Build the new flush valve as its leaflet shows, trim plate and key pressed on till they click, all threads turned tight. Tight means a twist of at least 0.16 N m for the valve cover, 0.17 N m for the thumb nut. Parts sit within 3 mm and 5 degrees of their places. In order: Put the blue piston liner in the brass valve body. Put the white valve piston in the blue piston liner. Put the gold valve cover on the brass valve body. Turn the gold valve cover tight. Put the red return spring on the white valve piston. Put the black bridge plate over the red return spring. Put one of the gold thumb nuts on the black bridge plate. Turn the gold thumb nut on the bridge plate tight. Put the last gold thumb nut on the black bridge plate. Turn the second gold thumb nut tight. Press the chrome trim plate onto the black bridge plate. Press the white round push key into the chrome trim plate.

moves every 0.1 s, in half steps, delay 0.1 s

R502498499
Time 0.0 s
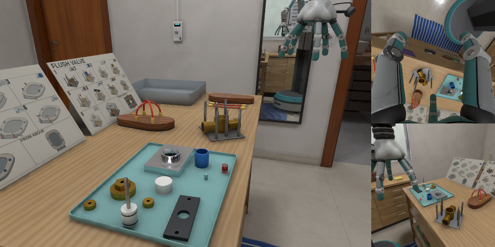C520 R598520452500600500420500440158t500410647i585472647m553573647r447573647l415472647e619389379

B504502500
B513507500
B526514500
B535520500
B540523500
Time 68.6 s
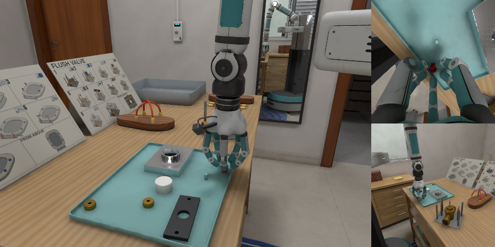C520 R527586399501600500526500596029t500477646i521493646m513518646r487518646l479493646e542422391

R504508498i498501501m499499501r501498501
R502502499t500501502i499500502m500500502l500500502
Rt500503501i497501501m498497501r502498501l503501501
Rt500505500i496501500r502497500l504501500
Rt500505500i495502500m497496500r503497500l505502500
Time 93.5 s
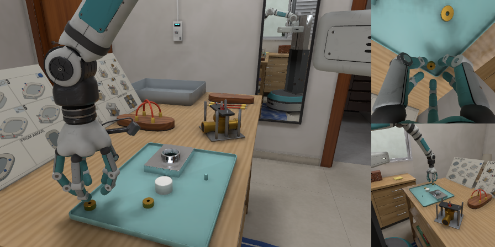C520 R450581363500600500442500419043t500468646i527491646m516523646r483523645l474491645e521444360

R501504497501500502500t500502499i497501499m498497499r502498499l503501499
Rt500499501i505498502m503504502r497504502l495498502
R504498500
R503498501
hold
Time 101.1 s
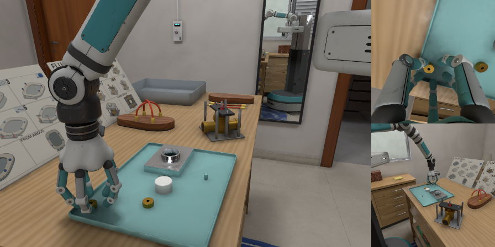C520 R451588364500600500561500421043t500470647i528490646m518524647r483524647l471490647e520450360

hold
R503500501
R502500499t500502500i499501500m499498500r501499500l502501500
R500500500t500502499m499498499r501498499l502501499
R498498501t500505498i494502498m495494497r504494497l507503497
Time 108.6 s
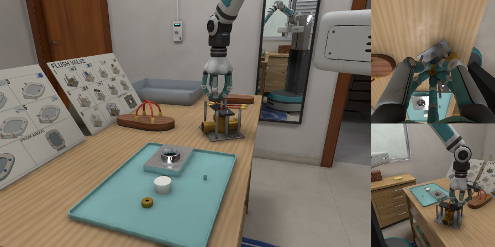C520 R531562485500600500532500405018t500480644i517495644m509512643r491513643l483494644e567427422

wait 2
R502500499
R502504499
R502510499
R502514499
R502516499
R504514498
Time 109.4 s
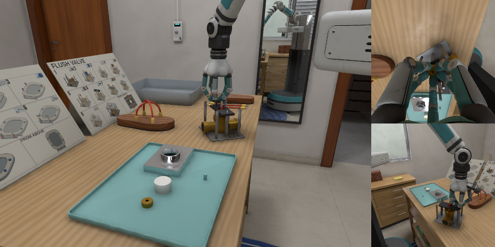C520 R531564485500600500532500405018t500480644i517495644m509512643r491513643l483494644e567429423

R504510498
R502502499
hold
hold
R502502499500526500500
R502502499500554500500
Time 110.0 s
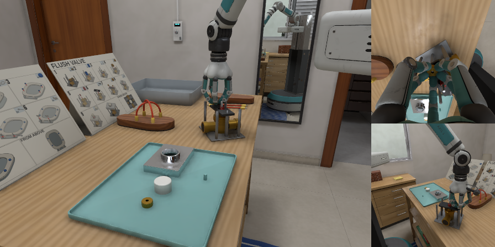C520 R531566484500600500532500405018t500480644i517495644m509512643r491513643l483494644e567430423

R502502499500580500500
R503502501500598500500
R503502501500608500500
R504502500500610500500
R504502500500610500500t500508496r506493495
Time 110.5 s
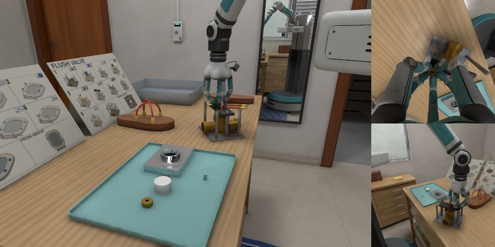C520 R531566485500600500460500408018t500481644i517495644m510512643r491513643l483495644e566430423

R504502500500610500500
R506502499498610501500
R506502499498608501500
R506502499500608500500
R505502498500610500500
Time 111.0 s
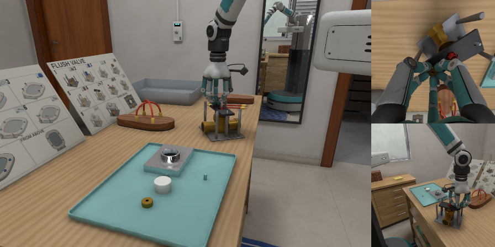C520 R530566485500600500401500483018t500481644i517495644m510512643r491513643l483495644e567430424

R505502498500610500500
R507502497498610501500
R507502497498610501500
R506502495498610501500
R505502496499610498500t500507496m493494495r506492494l513498494
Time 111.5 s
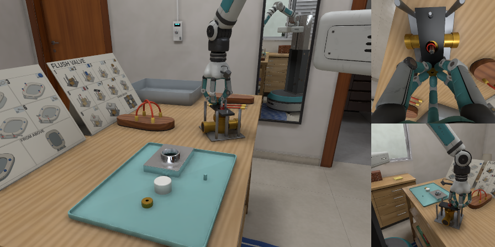C520 R530566485499600500432499573018t500481644i517495644m510513643r491513643l483495643e567430424

R505502496499610498500
R504502494498610501500
R504502494498608501500
R502502495500608500500
R502502495500610500500
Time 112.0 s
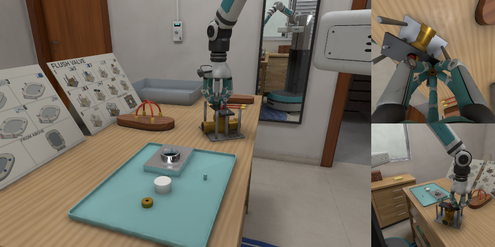C520 R531566486500600500524500597018t500481644i517495644m509513643r491513643l483495643e567430424

R500502496500610500500
R500502496498610501500
R498502496500610500500
R499502498500610500500
R499502498500608500500
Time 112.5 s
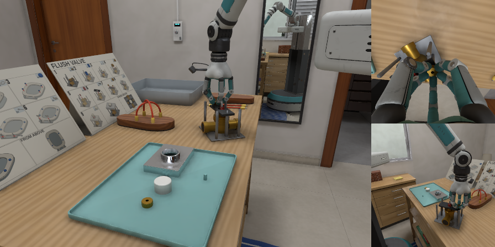C520 R531567485500600500595500533018t500481644i517495644m509513643r491513643l483495644e567431424

R497502499500610500500
R497502499500610500500
R498502501500596500500
R498502501500576500500t500506497i489501494m494494496r506492495l511500494
R498500501503548501500t500503499i495500498m497497498r503496498l505500498
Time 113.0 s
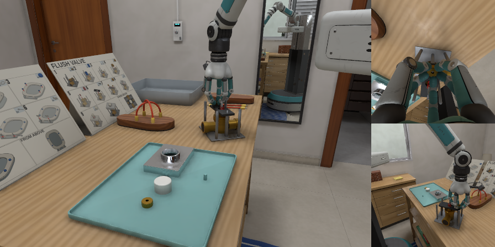C520 R531567485500600499581499442018t500481644i517495644m509513643r491513643l483495644e567431424

R499496503t500499500i500500501m501500500r500500501l500499500
R499494503500488500500i501500500r499500500l500499500
R499492503500460500500t500499500m500501500r499500500l499499500
R501490502501430502500t500499500i500499499r500500499
R500490500501408502500m500500499
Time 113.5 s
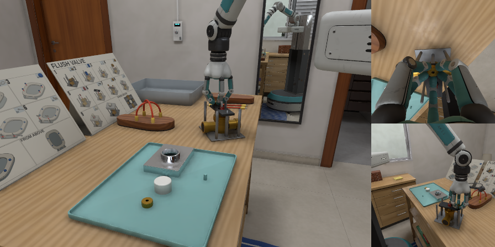C520 R531566485500600500576500435022t500480644i519496644m511515644r489515644l482495644e567430424

R502494499500398500500i500499500
R502498499500394500500
R502500499500394500500t500499501i503499501m502503501r498502501l498499501
R504498498500394500500t500497502i504498502m503504502r497504502l496498502
R504498498500394500500t500498501
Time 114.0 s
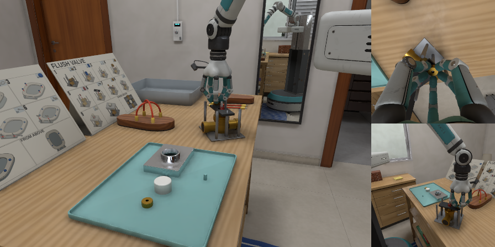C520 R531565485500600500598500521023t500479644i519495644m511515643r489515644l481494644e567430423

R502498499500396500500t500498501i503498502m503503502r497503502
R502498499500396500500t500498501i503499501m502503501r498503501l497499501
R502498499500394500500t500497501
R502498499500394500500m501502501r499502501
R502500499500394500500m501501501
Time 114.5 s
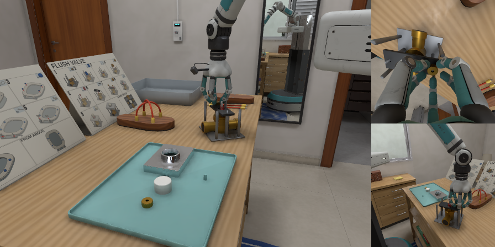C520 R531565485500600500538500592033t500475646i524493646m514520646r486520646l477492646e567430423

R502500499500394500500i501499500
R502498499500394500500
R502498499498394501500
R504498498498396501500
R504498498500396500500
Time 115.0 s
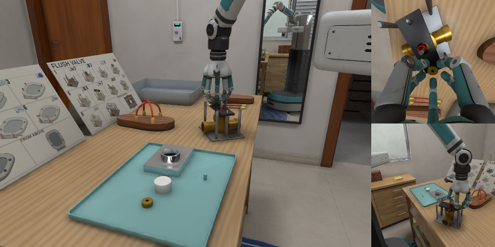C520 R531565485500600500445500584036t500474646i525492646m515521647r485521647l476492646e567430423

R502498499501394502500
R502498499501394502500
R502498499500394500500
R502498499502394499500
R501498497500394500500l499500501
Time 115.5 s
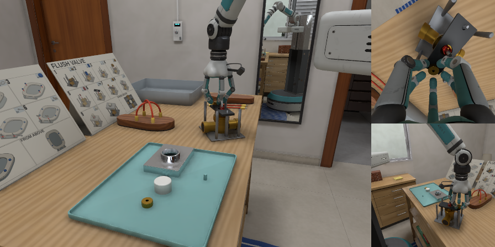C520 R531565485500600500400500493036t500474646i525492646m515521647r485521647l476492646e567430423

R502498499500394500500
R502500499500394500500
R504500498500396500500
R502500499501406502500t500503500i498501501m498497500r502497500l504501500
R502502499501422502500t500505500i496501501m497496500r503496500l506502500
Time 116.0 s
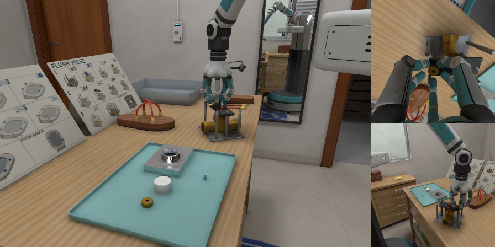C520 R531565485500600500441500419036t500474646i525492646m515521647r485521647l475492647e567430423

R502504499500448500500i496502500m497496500r503496500
R502502499500476500500t500505500i494502500m497496500r503495500l506502500
Rt500505500i494502500m497496500r503495500l506502500
Rt500505500i495502500m497495500r503495500l506502499
Rt500505500i494502499m500500499r504495499l504501499
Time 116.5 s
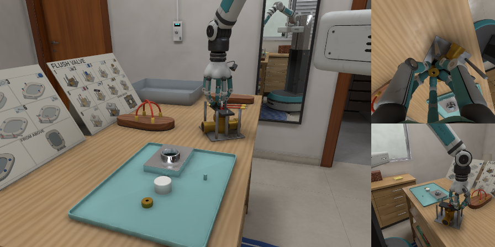C520 R531566485500600500478499402023t500481647i519494647m512517647r489516647l482494647e567430424

Rt500502499i495502498m497496498r503497498l505501498
Rt500506496i489504494m492490494r507491494l512504494
Rt500511493i482505489m488484489r510485489l518506489
Rt500512493i480506488m487483488r511484488l520507488
R502498499500512500500
R504500498500536500500
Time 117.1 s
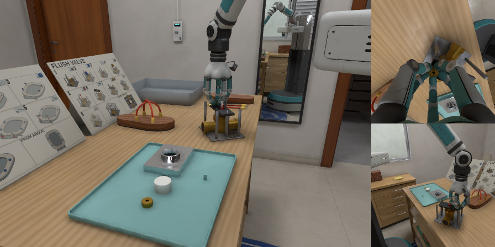C520 R531566485500600500477499403018t500483646i517495647m511515647r490513647l485494647e567430424

R504502498500564500500
R504502498500588500500m488485489
R502502499500600500500
R502502499500606500500
R502500499500606500500
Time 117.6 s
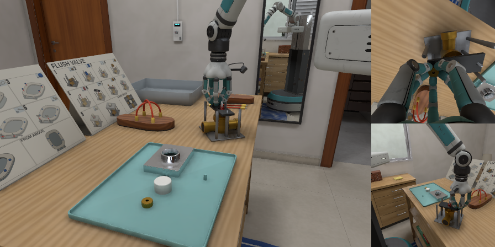C520 R531567485500600500414500449018t500483646i517494647m511514647r490513646l485495647e567431424

R502502499500606500500
R502502499500606500500
R501500497500606500500
R501502497500606500500r510485490l518508489
R502502499500606500500
